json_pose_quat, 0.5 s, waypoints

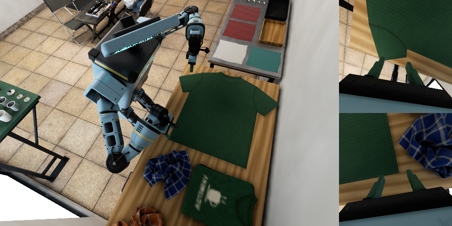R 377 -228 923, 24 0 -97, 1 -100 0, 60. L 349 248 995, 0 -1 -100, 17 -99 1, 58. Base. Camera 577 -593 1852, -24 45 -86, 92 38 -5
{"right": {"position": [0.377, -0.228, 0.923], "rotation": [0.002, -0.993, -0.003, -0.120], "gripper": 0.060}, "left": {"position": [0.349, 0.248, 0.995], "rotation": [0.004, 0.996, 0.086, -0.002], "gripper": 0.058}, "base": [0.000, 0.000, 0.000]}

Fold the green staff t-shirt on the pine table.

{"right": {"position": [0.381, -0.205, 0.884], "rotation": [0.004, -0.992, -0.007, -0.126], "gripper": 0.055}, "left": {"position": [0.301, 0.271, 0.911], "rotation": [0.010, 0.991, 0.116, -0.065], "gripper": 0.055}}
